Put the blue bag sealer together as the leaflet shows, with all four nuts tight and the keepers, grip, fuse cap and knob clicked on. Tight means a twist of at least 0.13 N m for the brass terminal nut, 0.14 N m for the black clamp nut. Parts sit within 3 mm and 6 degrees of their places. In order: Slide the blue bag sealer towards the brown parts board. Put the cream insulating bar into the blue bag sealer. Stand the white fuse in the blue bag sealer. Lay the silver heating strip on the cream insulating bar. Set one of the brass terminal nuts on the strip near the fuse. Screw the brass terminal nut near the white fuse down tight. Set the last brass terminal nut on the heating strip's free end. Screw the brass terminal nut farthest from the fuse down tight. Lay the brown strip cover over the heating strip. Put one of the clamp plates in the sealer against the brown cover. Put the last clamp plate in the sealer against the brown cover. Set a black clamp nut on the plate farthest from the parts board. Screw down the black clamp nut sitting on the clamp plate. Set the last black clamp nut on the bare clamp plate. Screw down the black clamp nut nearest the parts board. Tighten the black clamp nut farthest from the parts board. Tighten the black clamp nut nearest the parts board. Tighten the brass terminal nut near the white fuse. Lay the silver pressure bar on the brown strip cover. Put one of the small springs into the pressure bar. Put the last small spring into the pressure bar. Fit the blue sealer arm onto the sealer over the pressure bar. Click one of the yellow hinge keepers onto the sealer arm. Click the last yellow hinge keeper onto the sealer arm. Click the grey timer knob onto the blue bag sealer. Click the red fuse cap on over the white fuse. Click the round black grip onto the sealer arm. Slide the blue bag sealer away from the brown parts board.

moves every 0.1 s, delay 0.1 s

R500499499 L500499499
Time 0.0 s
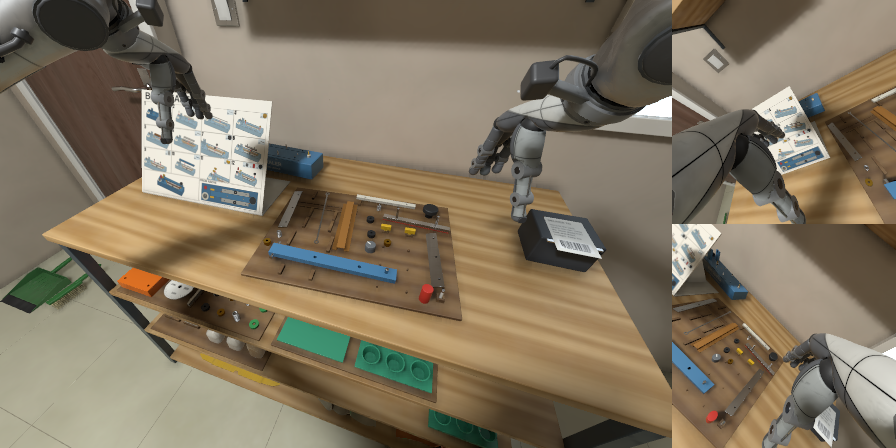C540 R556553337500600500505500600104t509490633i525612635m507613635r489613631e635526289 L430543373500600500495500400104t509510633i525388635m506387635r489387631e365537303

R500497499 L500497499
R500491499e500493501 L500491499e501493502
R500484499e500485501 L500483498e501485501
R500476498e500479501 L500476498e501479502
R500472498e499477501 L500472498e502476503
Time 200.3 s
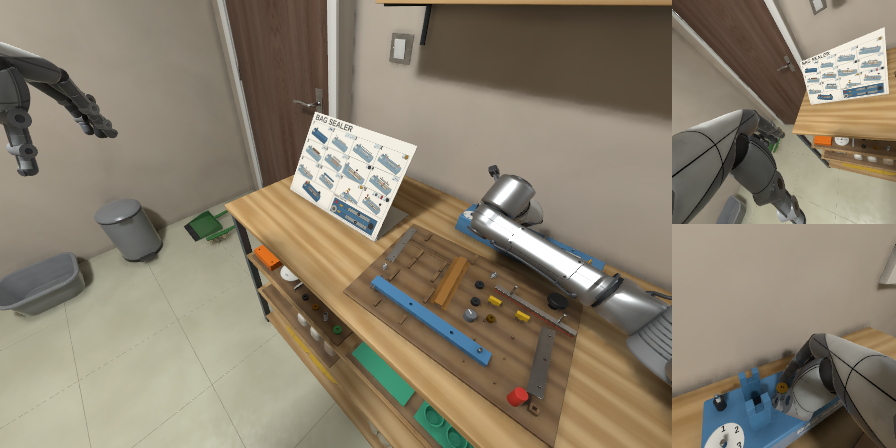C540 R620622403497585552599496512008t516534634i517569636m507548568r489546561e630592289 L403540342500600500495500400104t509510633i525388635m506387635r489387631e351516247

R505499499500448501500t500499500m500500502r500498505e537470461
R504498500501450501500m500499508r500497507e527468473
R504497501501454501500m499499505r500498507
R505497502501459501500m499497505r500500505
R505497502501464501500m500499504r500500503
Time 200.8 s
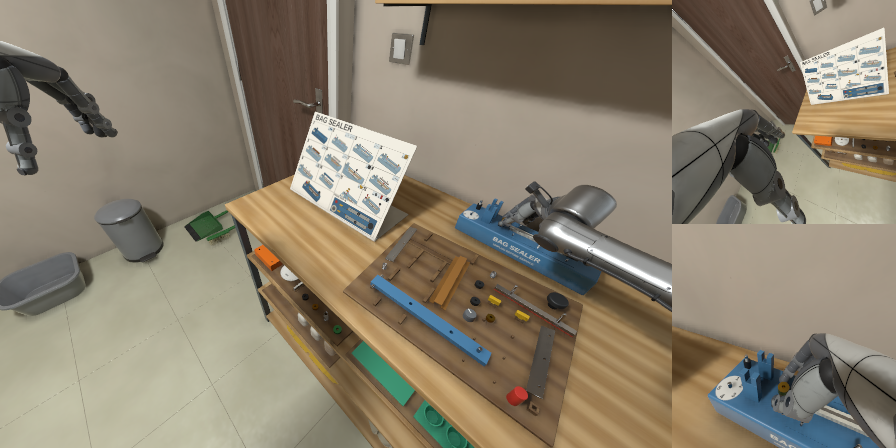C540 R620623403459586530555497583009t516533634i517570636m507547574r489543569e642575279 L403540342500600500495500400104t509510633i525388635m506387635r489387631e351517248

R505496502501468501500r500500502
R503496502501469501500
R501496503500468500500m500501502
R500497503500466500500
R498497502500473501500m499501502
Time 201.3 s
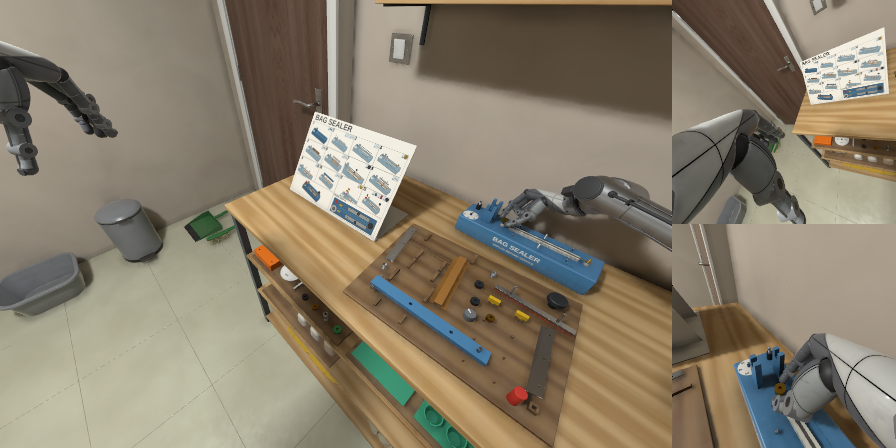C540 R621622404448585506506497600009t516533634i517570636m507546578r489543571e637571289 L403540342500600500495500400104t509510633i525388635m506387635r489387631e351517248

R496498499500486501500t500499501
R498498498
hold
Rt501502500i500499500
Rt501506500i500495500
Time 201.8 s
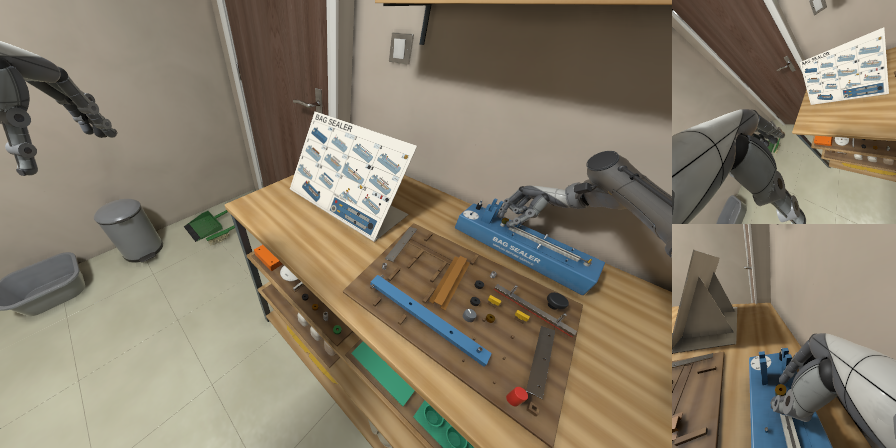C540 R621622404448585494482496598010t515531635i517569636m506547580r489543571e629572299 L403540342500600500495500400104t509510633i525388635m506387635r489387631e351516247

Rt501507500i500494500
Rt500502500i500494500
Rt500501499i500495500
Rt501508498i501494498m500500499
Rt502513496i502491496m500500497r500500497
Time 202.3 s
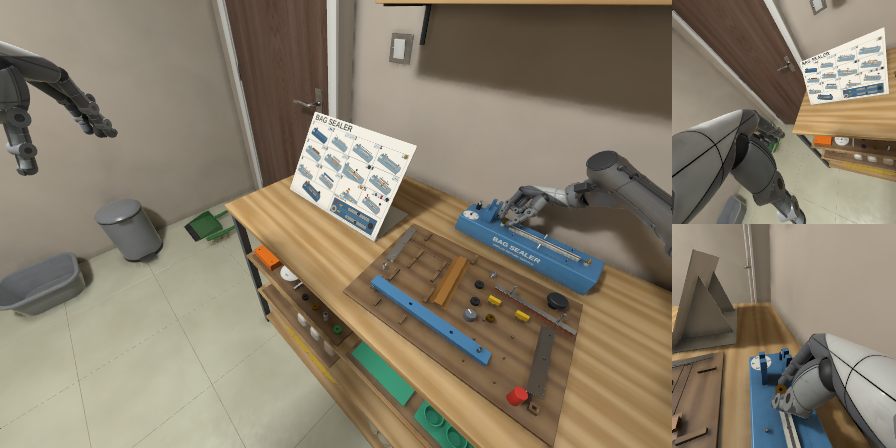C540 R621622404448585493482496598006t516533635i517564637m506547580r489543571e629572299 L403540342500600500495500400104t509510633i525388635m506387635r489387631e351516248

Rt502517495i502488495m500500496
Rt502516495r500500497
R501498498500509499500t502515496m500500497r500500497
R502499497500523499500t502514496m500500497r500500497
R502499495501531500500t502515496m500500497r500500497
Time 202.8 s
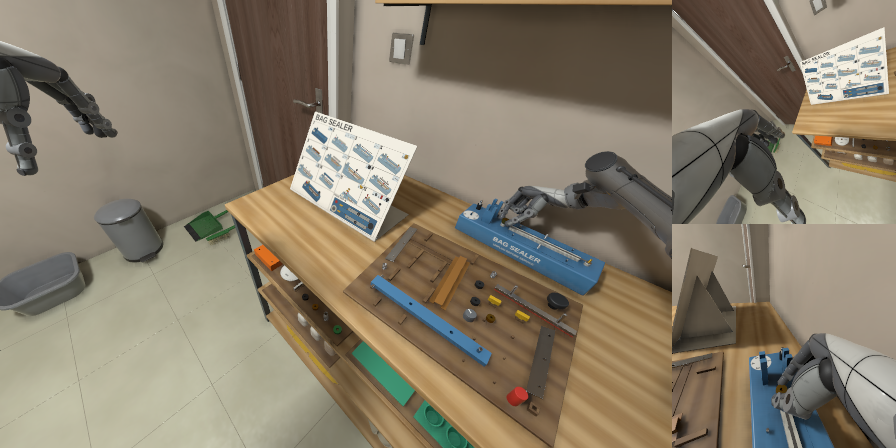C540 R621622404448585495486497599004t516535635i517563635m506548576r489543567e631572297 L403540342500600500495500400104t509510633i525388635m506387635r489387631e351516247

R501499494501532501500t502515496m500500497r500501497
R499500495501531501500e516496472
R497500495501531501500t501514496m500500497r500501497e509512478
R495499496501533500500
R495499496501536500500t501513496m500500497r500501498
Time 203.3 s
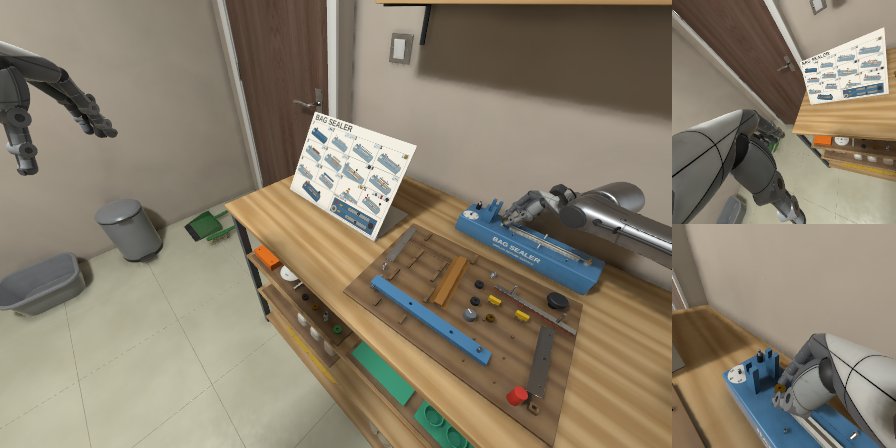C540 R621622403454586523540497592003t516536635i517564636m507548572r489545562e643570280 L403540342500600500495500400104t509510633i525388635m506387635r489387631e351517248

R495500496501540500500t501513496m500500497r500502499
R494499497501546500500t501513496m500501498
R494499498501550500500t501512496e470533532
R493499498501552500500t501512496e461527545
R493499499500550499500t501513496e454521551
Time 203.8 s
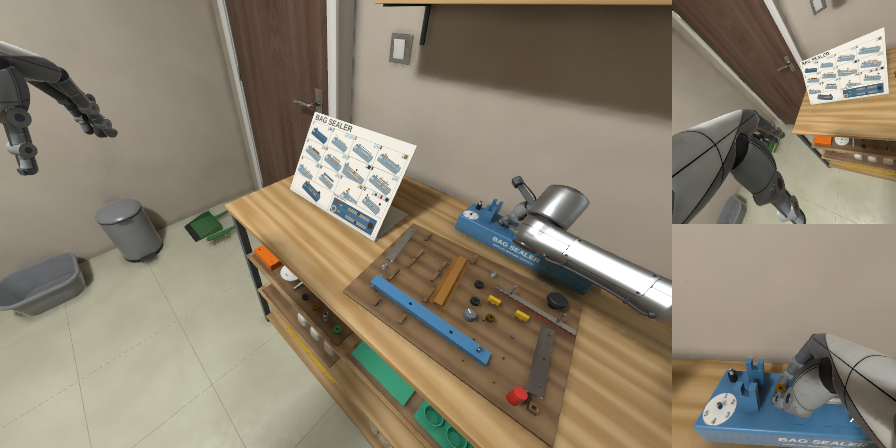C540 R620622403486585551595497531004t516536634i517564636m507549568r489547560e632589288 L403540342500600500495500400104t509510633i525388635m506387635r489387631e351517248

R494499500500546499500t501513496e450516552
R495498500499536499500t501513497e457509541
R496498499499519499500t501513497
Rt501512497
Rt500511497
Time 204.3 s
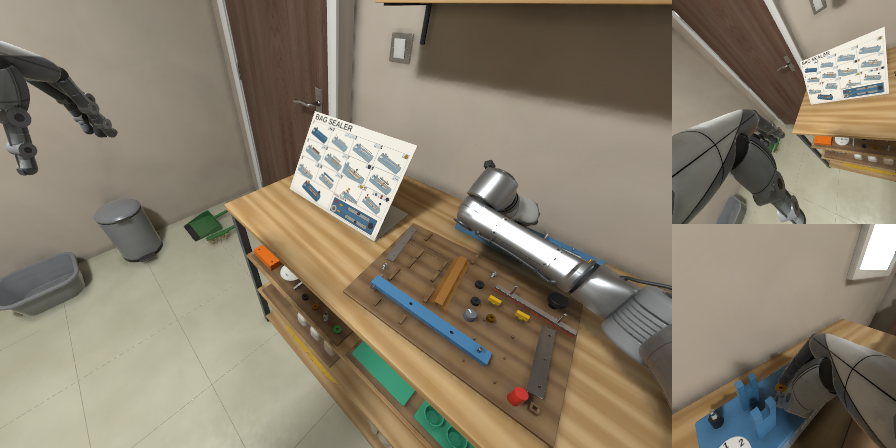C541 R620622402517585550596496473003t516537635i517565636m507549568r489547560e617593302 L404540342500600500495500400104t509510633i525388635m506387635r489387631e351516247

R500499499t500511497
Rt500506498i501492498
Rt500501500i500499500
R500499499500498501500t500499500i500501500
R500499499500497501500
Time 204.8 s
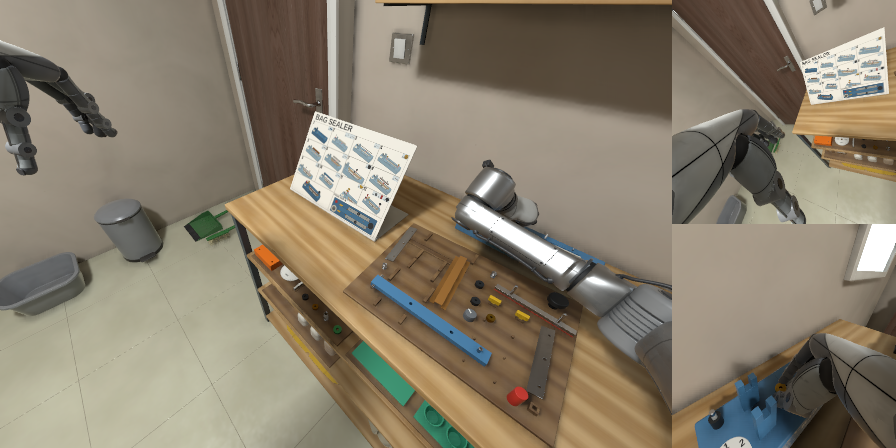C540 R620622403518585550596496473004t516537635i517566636m507549568r489547560e616593303 L403540342500600500495500400104t509510633i525388635m506387635r489387631e351516248

R502499499500491500500t500499500i500500499
R503499499500478500500t500499500
R504499498500466500500t499495500i499503500e537490464
R505499498500456500500i499503500m500498504r500498505e543483456
R506499498500451501500i500502500m500499504e542477454
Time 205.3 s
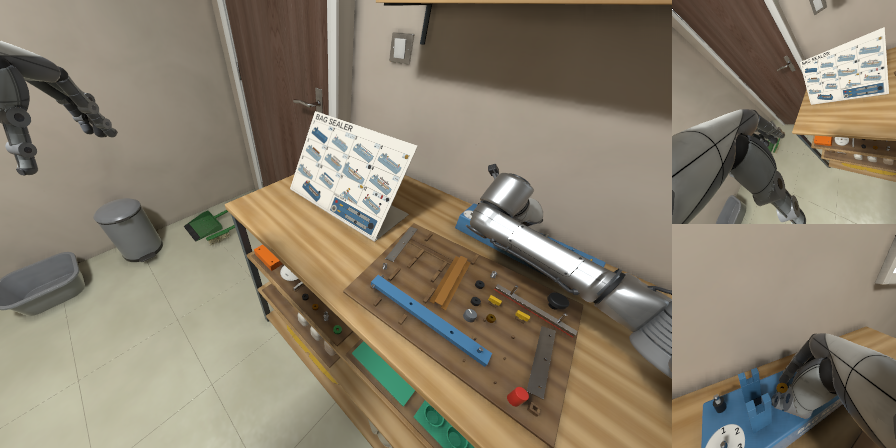C540 R620622403499585552599496509010t516533635i516570636m507549568r489547561e630589290 L403540342500600500495500400104t509510633i525388635m506387635r489387631e351516247

R506499499500448501500t500500499i500499499m500499507r500499506e536473459
R505499501501450501500r500499506e526470472
R504499501501455502500i500498500m500500503r500499505e517468486
R504497501501459502500m500500502e510464499
R504497501501463501500m500500502
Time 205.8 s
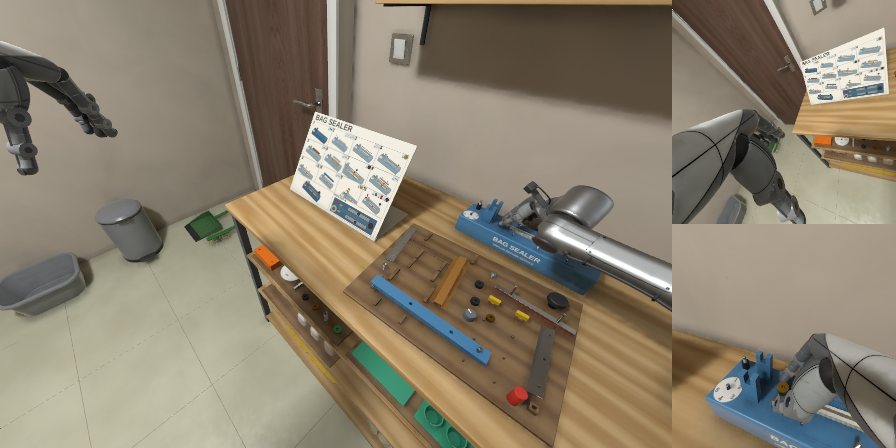C540 R620623403462586534564497577010t516532634i516570635m507547576r490544570e641577278 L403540342500600500495500400104t509510633i525388635m506387635r489387631e351517248

R505496502501468500500m500500502
R504496503501471500500m500500502
R501497503500469500500m500500502e480510531
R500497503500466500500m500500502
R498497502500469501500
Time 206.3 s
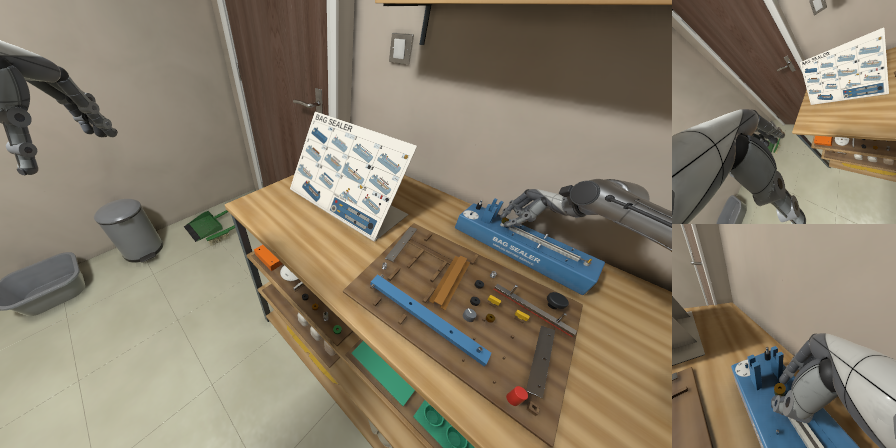C540 R621622404449586505504497600009t516532634i516569636m507547579r489544571e635571292 L403539342500600500495500400104t509510633i525388635m506387635r489387631e351517248

R497498500500481501500
hold
hold
hold
hold
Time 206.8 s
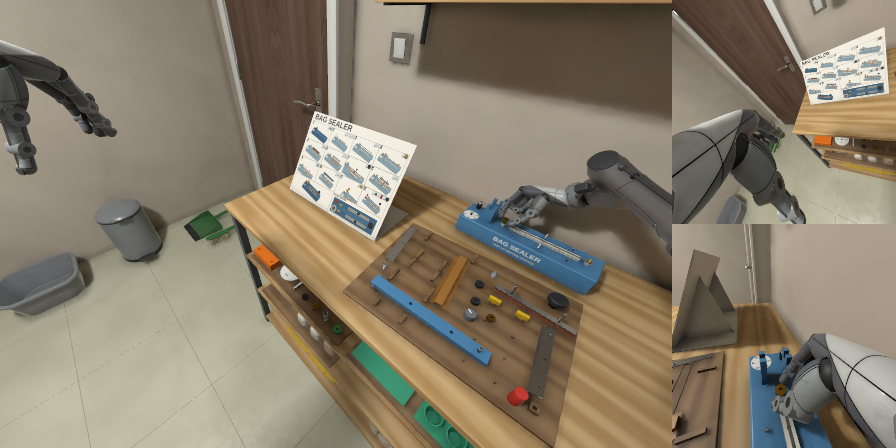C540 R621621404448585493481496598009t516532634i516569636m507547580r489544571e629571299 L403539342500600500495500400104t509510633i525388635m506387635r489387631e351516247

Ri500499500
R499499499t500503500i500495500
Rt501504500i501494500
Rt500499500i501494500
Rt499500500i500497500
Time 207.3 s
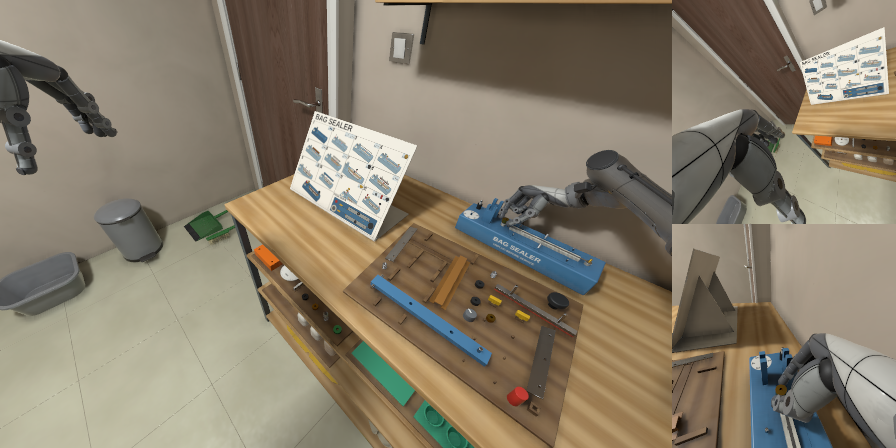C540 R621621404448585493481497598006t516533634i517565636m507547580r489544571e629571299 L403539342500600500495500400104t509510633i525388635m506387635r489387631e351516248

Rt500505499i500495498
Rt500508498i501492497m500500497r500500497
R501499498500510500500t500505499i501495498e510506484
R502499496500525499500t500505499m500500496r500500497
R501499494500533499500t501506499m500500497r500500497
R499499494501533500500t501508498i501494498m500500497r500500497
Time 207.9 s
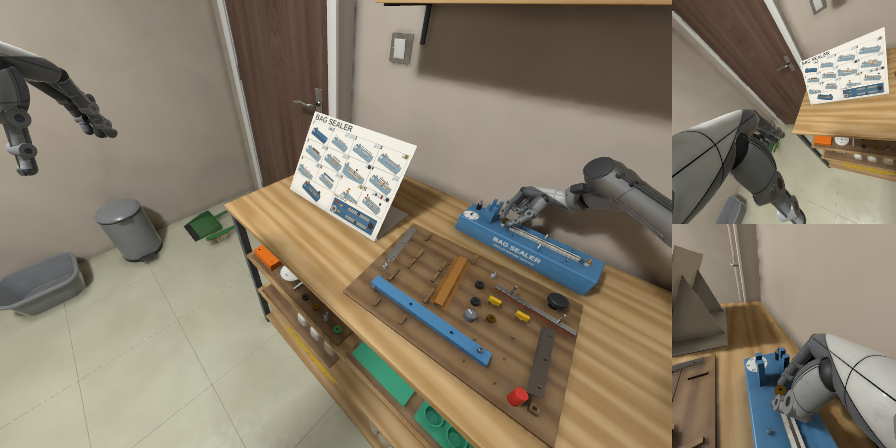C540 R621622404449586504504498600006t516533634i517564636m507547576r489544567e638571287 L403540342500600500495500400104t509510633i525388635m506387635r489387631e351516247

R497500495501531501500t500507498i501491497m500500497r500500497e514502473
R495500495501532501500t500508498i501490497m500500497r500501497e507517479
R495500496501535501500t501508498i502489497m500500497r500501497
R495500496501538500500t500509498i502488496m500500497
R495500496501543500500t500508498i502487496m500500497r500501498
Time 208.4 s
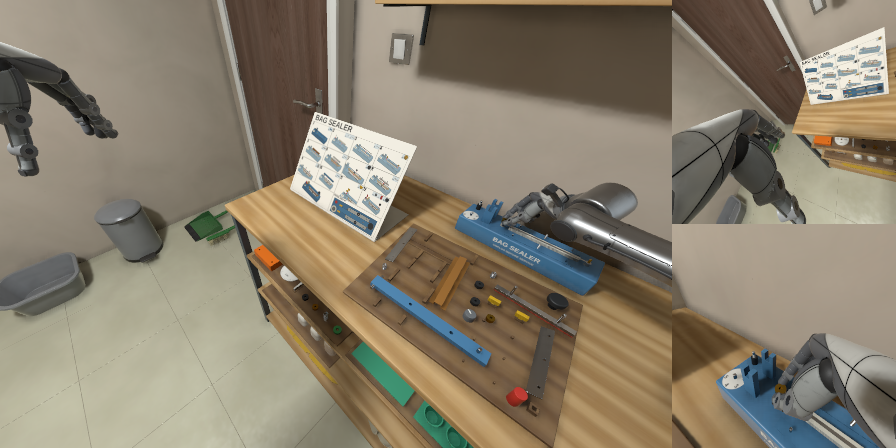C540 R621622403458586529553498584003t516536634i517564636m507547572r489545563e642575278 L403540342500600500495500400104t509510633i525388635m506387635r489387631e351516247

R494499497501548500500t500507498i501488496m500501498
R493499498501552500500t500508498m500501498r499501499e466532537
R493499499501552499500t500508498i502488496r499501499e458525548
R493499499500549499500t500508497e452519552
R493499500499544499500t500509497i502488496e450512550
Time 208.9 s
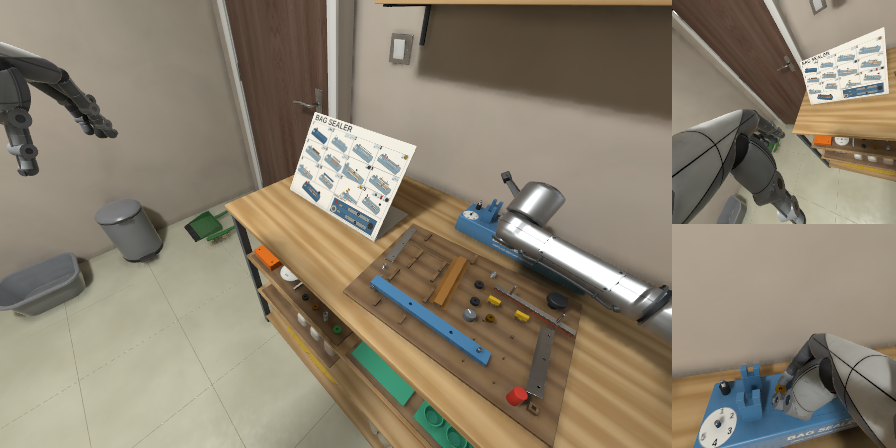C540 R620622403494585553599497516004t516535634i517563636m507548568r489546560e630591289 L403540342500600500495500400104t509510633i525388635m506387635r489387631e351517248

R495498500499530499500t500509497i502489496
R497498500499514499500t500509498
Rt500508498i502487496
Rt500507498i502488496
Rt500507498i501489497
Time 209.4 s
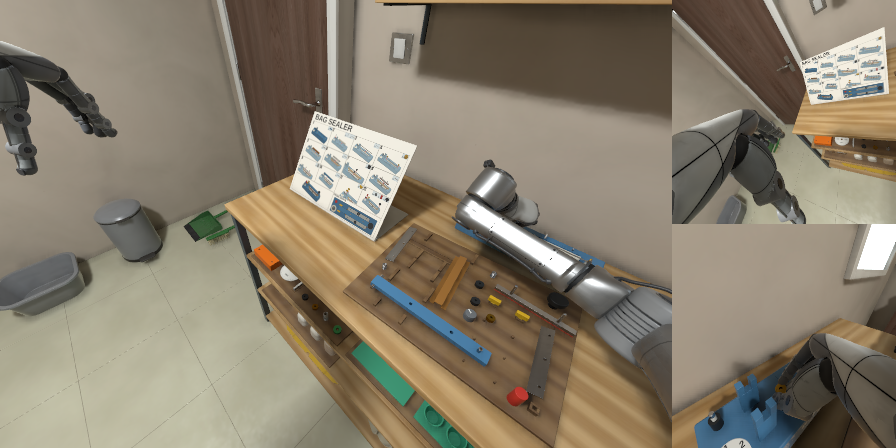C540 R620622403517585550596497473004t516536634i517564636m507548568r488546560e616594303 L403540342500600500495500400104t509510633i525388635m506387635r489387631e351516247

Rt500503499i500495498
R499499500500499500500t500499500i500500499
R499499499500498500500i501500500
R500499499500496500500t500499500i501500500
R502499499500487500500t500499500
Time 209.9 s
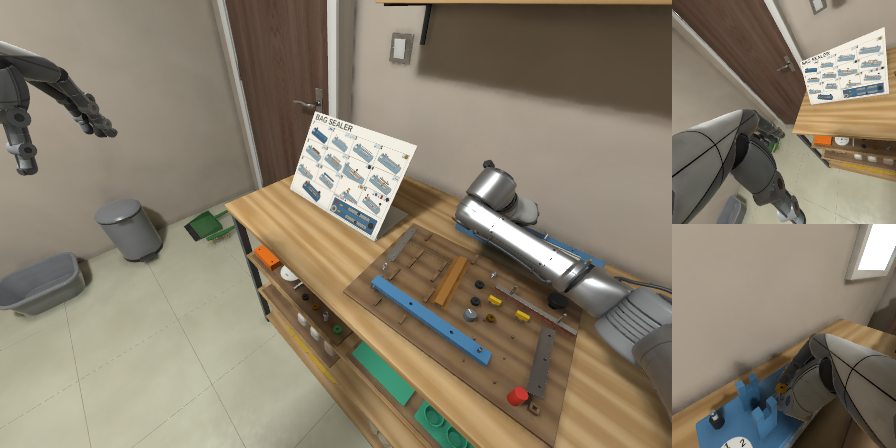C540 R620622403517585550596496474006t516535634i517567636m507548568r488546560e616594302 L403540342500600500495500400104t509510633i525388635m506387635r489387631e351516248

R503499499500475500500t500497500i500500499
R504499498500462500500t500498500e539489462
R505499498500454500500t500499500i499501499e544481455
R506499498500450501500t500501500i499500500e541476456
R505499500500448501500i499501500m500500502r500499502e534471463
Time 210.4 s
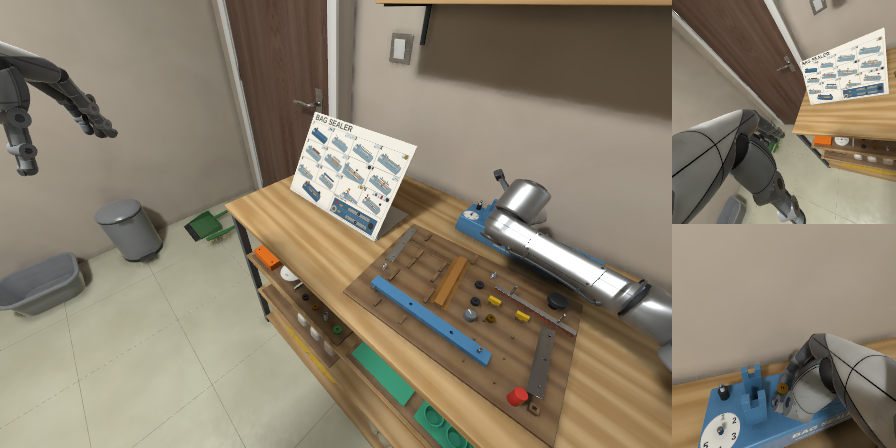C540 R620622403492585551597496523009t516533634i517568635m507548568r488546560e631590288 L403540342500600500495500400104t509510633i525388635m506387635r489387631e351516247

R505498501500450501500t500499500i500501500r500499505
R504498501501455501500m500499507r501497507
R504497501501459502500m500499505r501498507
R505497502501464501500m500498505r500499505
R505495503501468500500m499498504r500500503
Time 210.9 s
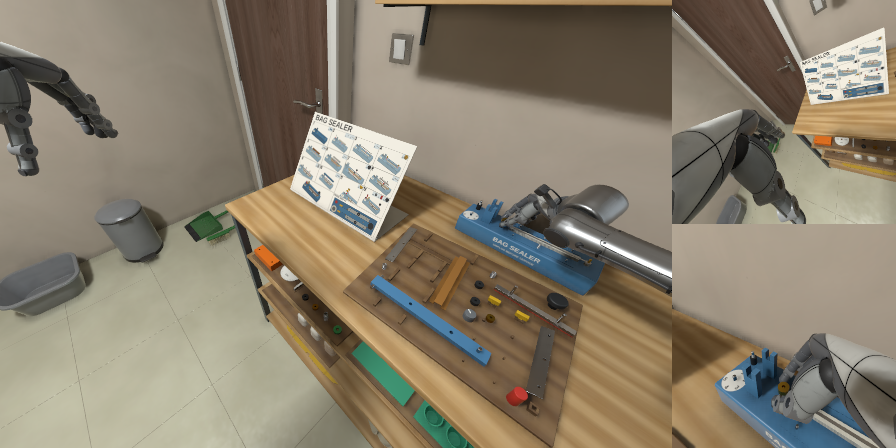C540 R620623403456586526548498588009t516532634i517569635m507547574r489543567e642574279 L403540342500600500495500400104t509510633i525388635m506387635r489387631e351516248

R503496503501470500500t500500501r500500502
R501496503500468501500m500500502
R499498503500465500500m500501502
R497498501500473500500
R496498499500487501500
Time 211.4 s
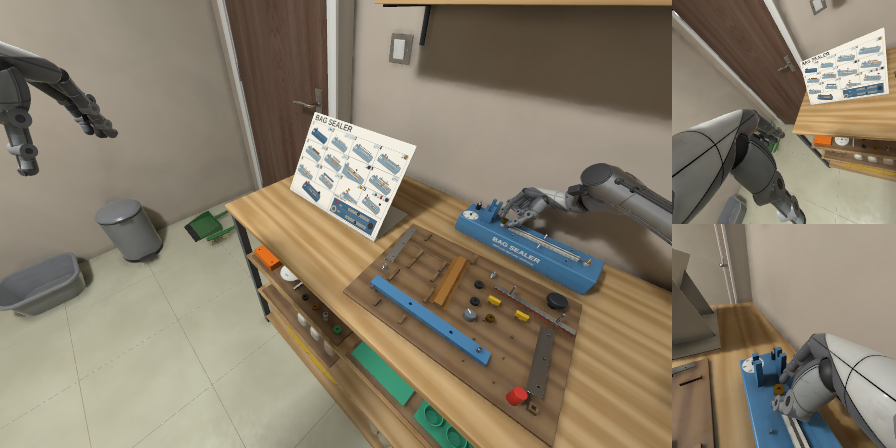C540 R621622404448585499492496600009t515532635i517570635m507545578r489543571e633572294 L403540342500600500495500400104t509510633i525388635m506387635r489387631e351516248

Ri499500500m500501501
Rm500501501
Rm500501501
hold
Rt500504499i500499500
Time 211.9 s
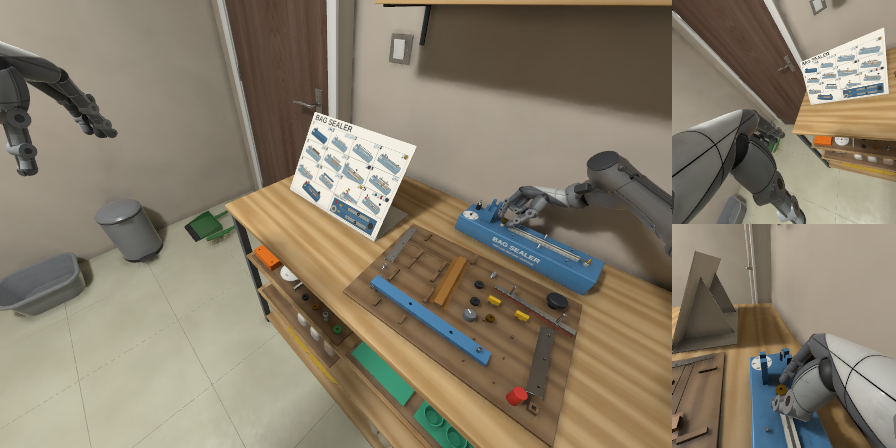C540 R621622404447585493481496598009t515532635i516569635m507547580r489543571e629572300 L403540342500600500495500400104t509510633i525388635m506387635r489387631e351516247

Rt501506500i500496501
Rt500503500i500496500
R500499499t500500499i501495500
Ri501495500
Rt501507499i501495499
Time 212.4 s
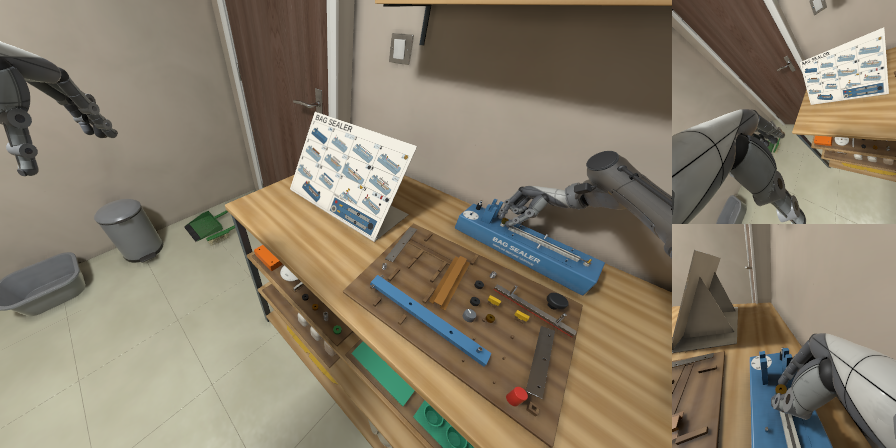C540 R621622404448585493481496598006t516533634i517565636m507547580r489543571e629572300 L403540342500600500495500400104t509510633i525388635m506387635r489387631e351516247

Rt501513498i501492497m500500497r500500498
Rt502516496i502490496r500500497
R500499498500505499500t502515496m500500496r500500497
R501499498500518499500t501514496m500500497r500500497
R501498497500529499500t502513496m500500497r500500497
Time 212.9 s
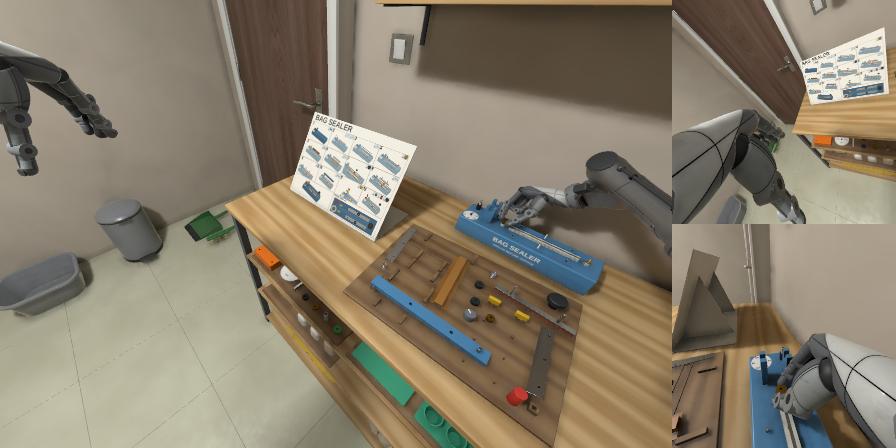C540 R621622404448585495486497599004t516535635i518563635m507547576r489543568e633572294 L403540342500600500495500400104t509510633i525388635m506387635r489387631e351516247

R501499495501532500500t502513496m500500497r500500497
R500500495501531501500
R498499496501530501500t502513496m500500497r500501497e511505478
R497500496501532501500
R496500496501535500500i501489496m500500497r500501497
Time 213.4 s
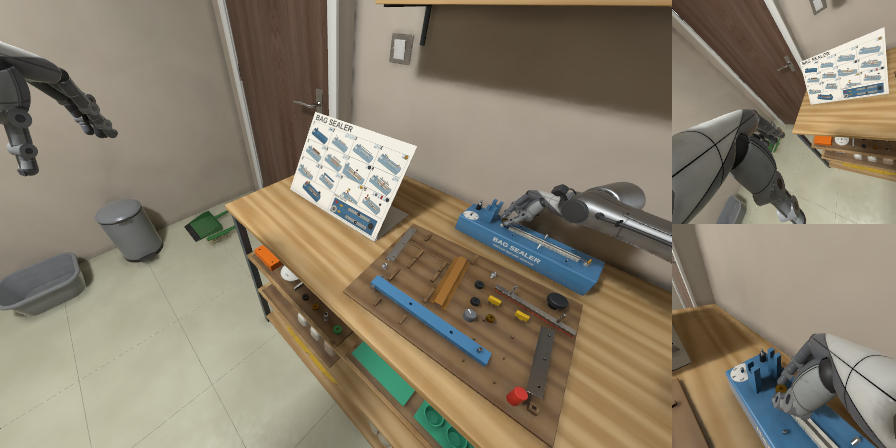C540 R621622403453586520535498594003t516536634i518564636m507547572r489544564e642568281 L403540342500600500495500400104t509510633i525388635m506387635r489387631e351516248

R497499496501537500500
R497499496501542500500m500501498r500501499
R496499497501549500500e476533525
R496499497501552500500t502510497m500501498r500502499e466530539
R495499498500552499500e457525549
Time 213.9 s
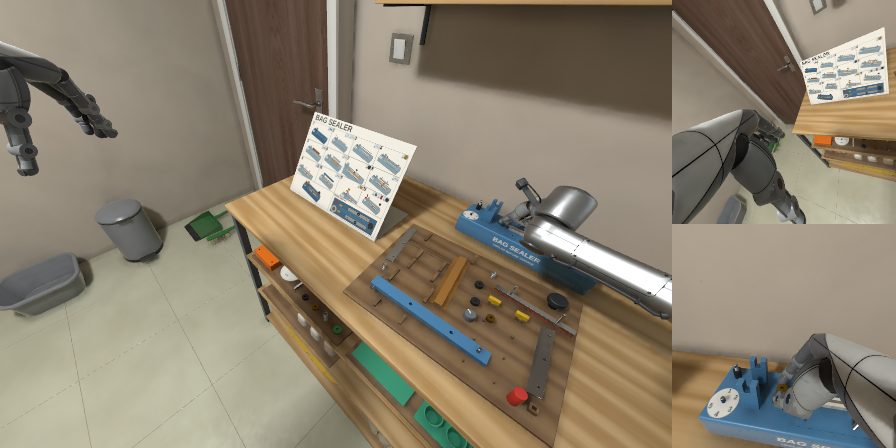C540 R620622403477585547588497548003t516537634i518565636m507548569r489545561e637584282 L403540342500600500495500400104t509510633i525388635m506387635r489387631e351516248

R495498498499549499500e451519552
R495498499499543499500e451512548
R496498498499527499500
hold
R499498497498503500500
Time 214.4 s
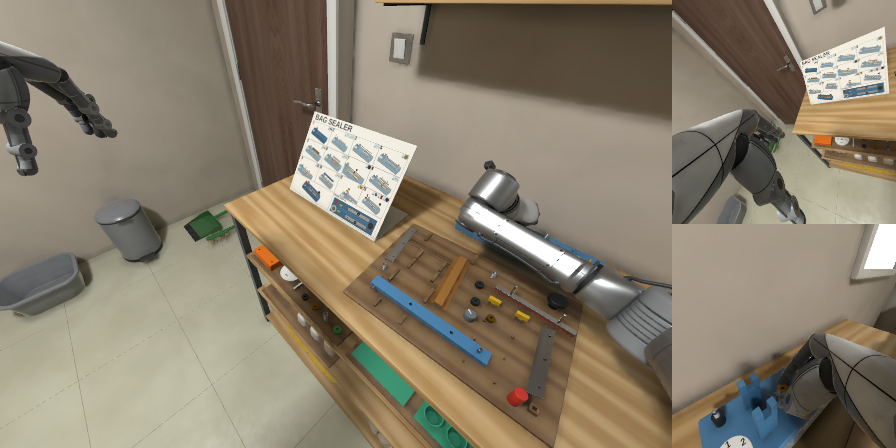C541 R620622403516584551597497475003t516538634i518565636m507549567r489547560e618592302 L404540341500600500495500400104t509510633i525388635m506387635r489387631e351516247

hold
hold
R499499497499499500500t502507498i501490497
Rt501503499i500496499
R500499497499498500500t500499500i500501500
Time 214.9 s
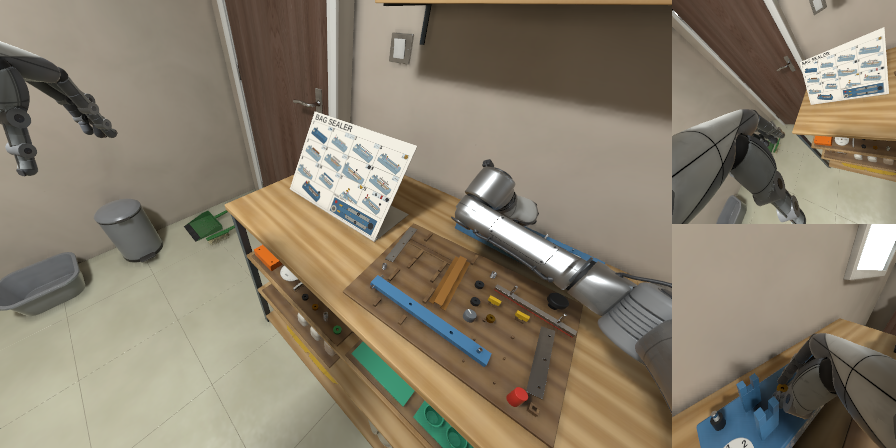C541 R620622403517585550596496473003t516538634i518565636m507549567r489547560e616592303 L403540341500600500495500400104t509510633i525388635m506387635r489387631e351516247

R500499497499495500500
R501499497499484500500t500499500
R503500498500472501500t500499500i500500499
R506500498500462501500t500497500i500501499e540487461
R506499499500455501500e542480457
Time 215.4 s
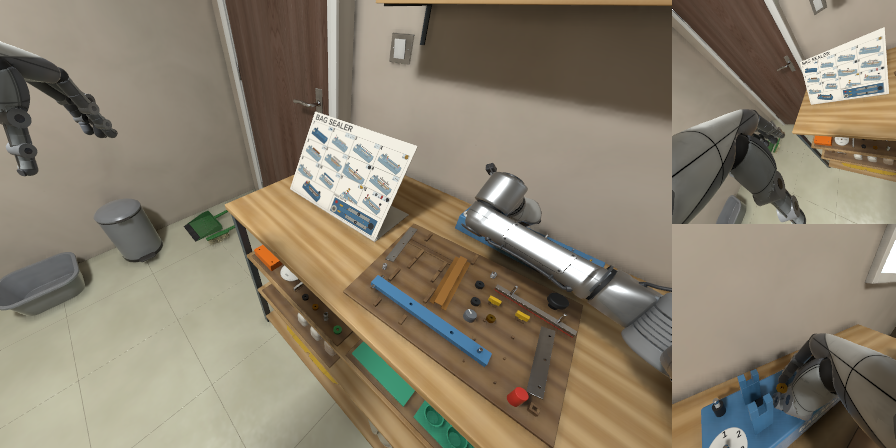C540 R620622403506585552600496494006t516536634i518568636m507549567r489547560e624592296 L404540342500600500495500400104t509510633i525388635m506387635r489387631e351516247

R505499499500452500500m500500501r500499501e537477458
R504499500500451501500t500499500i499500500m500499506r500498505e530472466
R504499501500450501500t500499500m500498508r500497507
R505498501500452501500m500497506r500498507
R505497501501459501500m500498504r500499506
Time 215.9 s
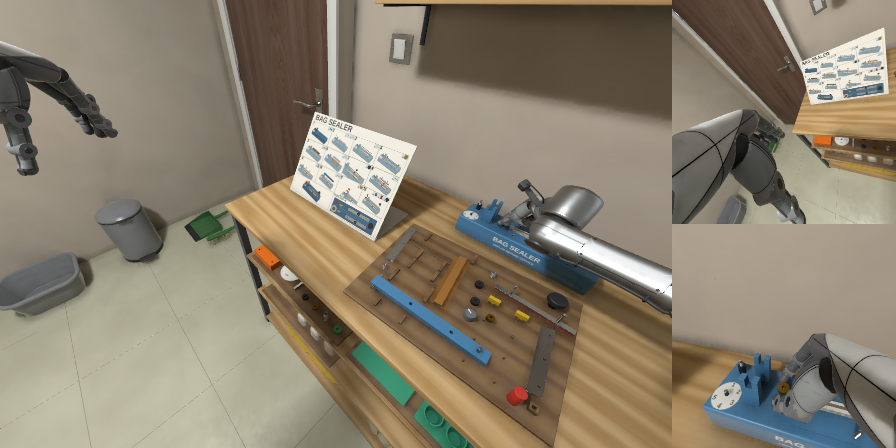C540 R620623403466586538571497570009t516533634i517569635m507547573r489545565e641578279 L403540342500600500495500400104t509510633i525388635m506387635r489387631e351516248

R506495502502467501500m500500502
R505496502501471501500m500500502r500500502
R503496503500469500500m500500502e484504528
R500497504500466500500m500501502e473518539
R497498502500473501500
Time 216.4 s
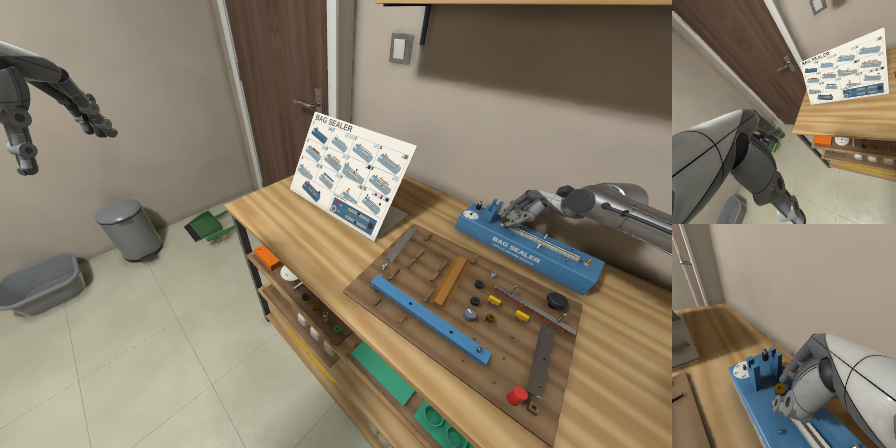C540 R621622404450586511516497599008t516533634i517569635m507545577r489544571e640568285 L403540342500600500495500400104t509510633i525388635m506387635r489387631e351517248

R496498500500486501500m499501501
Rm499501502
hold
hold
hold
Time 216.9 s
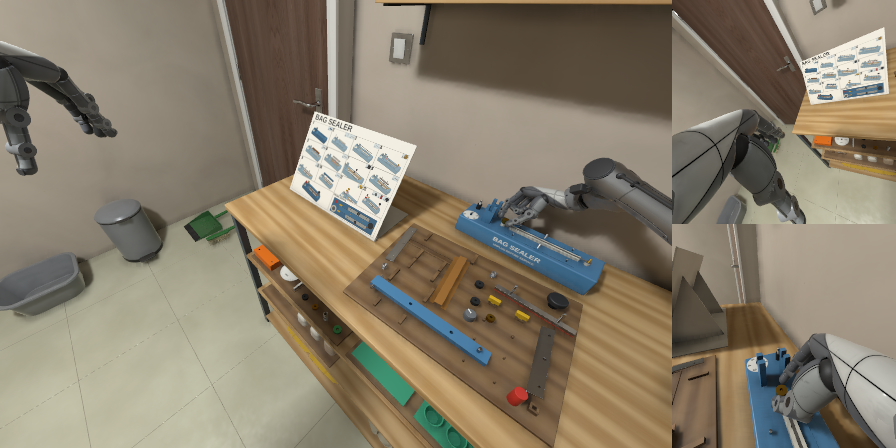C540 R620622404448585499492496600009t516532634i517569635m506547580r489544571e634572294 L403540342500600500495500400104t509510633i525388635m506387635r489387631e351516247

Ri499499500
R500499499t501504500i500496500
hold
Rt500499500i501495500
Ri500496500
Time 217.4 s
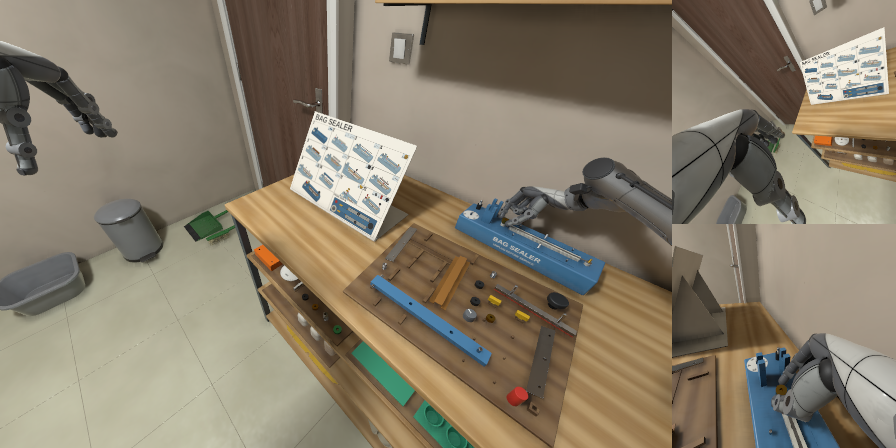C540 R621622404448585498492497600007t516534634i517566635m506547580r489544571e633572294 L403540342500600500495500400104t509510633i525388635m506387635r489387631e351516248

Ri500495500
Rt500504499i500497499
Rt501509498i501494497m500500497r500500498
R500499498500503500500t501507499i501495498r500500497
R501499497500515500500t500506499m500500496r500500497
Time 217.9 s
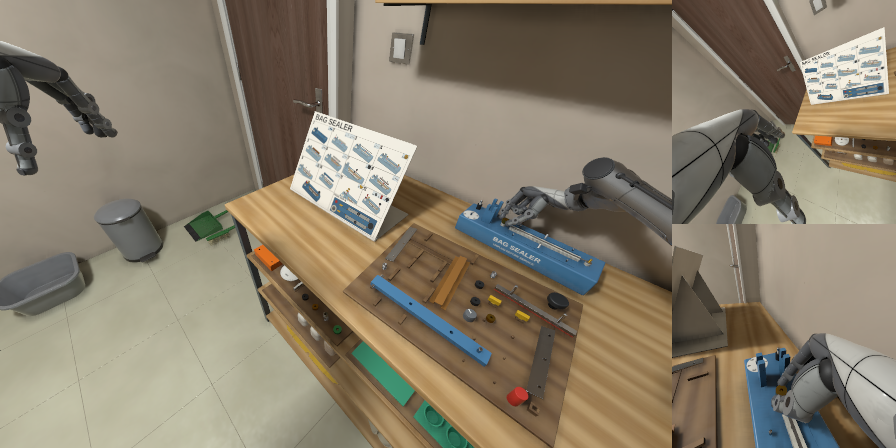C540 R621622404448585498492497600005t516533634i517563635m506547580r489544570e633572294 L403540342500600500495500400104t509510633i525388635m506387635r489387631e351516248

R501499496500527500500t500506499m500500497r500500497
R500499494500532500500t501508498i501495498m500500497r500500497
R498499494501531500500t501508498i501493498m500500497r500500497e514500475
R496499495501530500500t500509498i501491497m500500497r500501497e506519481
R496500497501530501500t500508498i501489496m500500497r500501497e500528488
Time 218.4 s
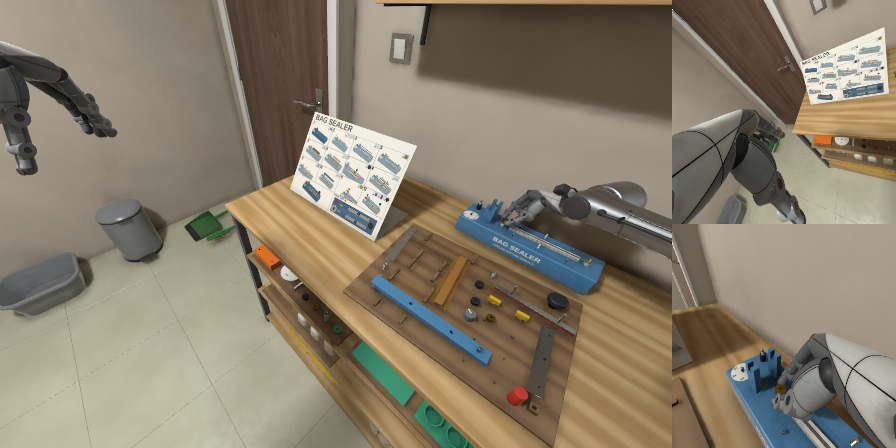C540 R621622403452586519533498594004t516535634i518564635m506548574r489544565e642568281 L403539342500600500495500400104t509510633i525388635m506387635r489387631e351517248

R496500496501537500500t500508498i501487496m500500497r500501497
R495500496501549500500t500508497i502488496m500500497r500501498
R493499497501558499500t500508498i502489497m500500497
R493499498501562499500t500508498i502489496m500501497r500502499e457535548
R493499499500558499500t500508498e449524557
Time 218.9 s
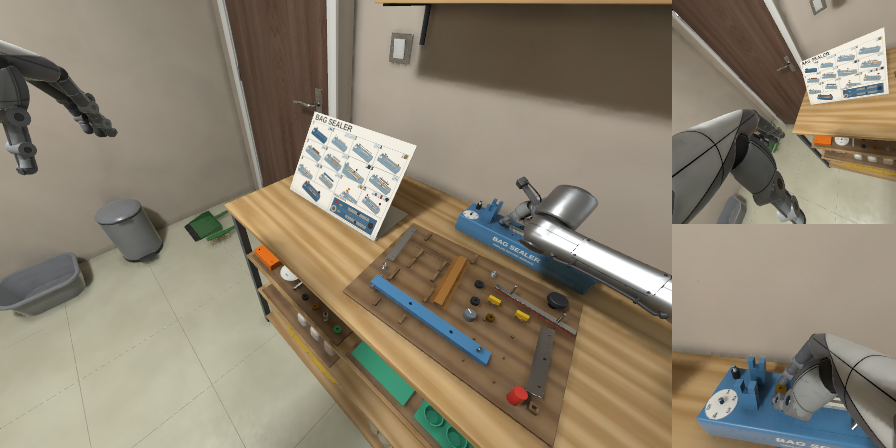C540 R620622403484585550593497536004t516536634i517564636m507548569r489546561e632588287 L403539342500600500495500400104t509510633i525388635m506387635r489387631e351517248

R493499500500553499500t500509497i501488496e444516557
R494498500499537499500t500509497i501489496
R496498499499518499500t500509497
Rt500508498i502489497
Rt500508498
